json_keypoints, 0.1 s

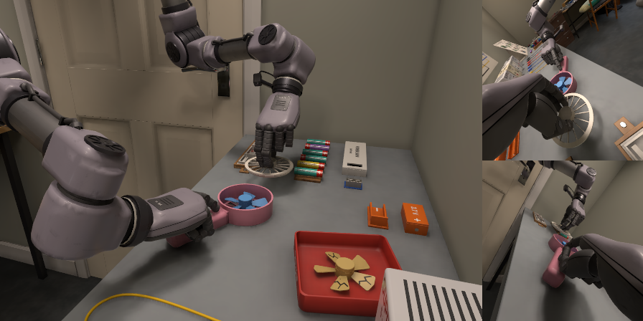R 424 7 7, -3 45 -89, 2 89 45, 0, tips 32 79 91, 26 110 121, 5 41 64, -11 38 58, -27 36 54. L 384 246 67, 0 0 -100, -33 94 0, 24, tips 15 -25 124, 22 -65 126, 5 -64 125, -12 -41 57, -27 -39 53. Base. Camera 807 -284 343, -64 67 -38, 73 69 0
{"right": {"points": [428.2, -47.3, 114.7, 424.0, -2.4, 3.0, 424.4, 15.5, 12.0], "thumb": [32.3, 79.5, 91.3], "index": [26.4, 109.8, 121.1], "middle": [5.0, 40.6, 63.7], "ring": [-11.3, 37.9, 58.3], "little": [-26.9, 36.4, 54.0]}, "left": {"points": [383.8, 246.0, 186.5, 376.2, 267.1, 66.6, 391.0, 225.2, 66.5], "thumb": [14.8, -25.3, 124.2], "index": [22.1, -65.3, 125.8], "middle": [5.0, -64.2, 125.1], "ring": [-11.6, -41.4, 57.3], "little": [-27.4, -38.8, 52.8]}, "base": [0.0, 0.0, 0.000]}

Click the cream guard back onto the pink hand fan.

{"right": {"points": [426.0, -47.5, 107.2, 422.3, -3.6, -4.9, 422.7, 14.4, 3.9], "thumb": [31.4, 67.7, 102.8], "index": [26.4, 106.8, 122.0], "middle": [5.0, 40.6, 63.6], "ring": [-11.1, 38.0, 58.2], "little": [-26.6, 36.4, 53.9]}, "left": {"points": [400.0, 207.5, 198.8, 391.4, 219.7, 78.8, 400.8, 192.1, 78.9], "thumb": [17.8, -51.8, 115.6], "index": [21.1, -51.3, 120.8], "middle": [5.0, -51.8, 120.1], "ring": [-11.6, -42.3, 56.1], "little": [-27.3, -39.4, 51.4]}, "base": [-0.2, -0.1, 0.000]}
